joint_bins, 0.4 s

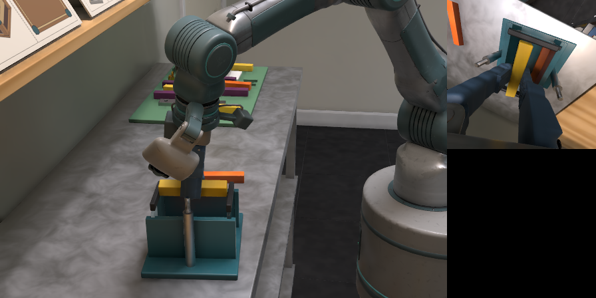R joints -66 32 73 -13 79 46, 329 534 110, 19 -14 -97, -37 91 -20, 19. Torso joints 16. Base. Camera -118 1296 574, 41 -81 -41, -90 -44 -2

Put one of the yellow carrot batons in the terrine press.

128 130 138 127 116 131 28 128 128 128 128
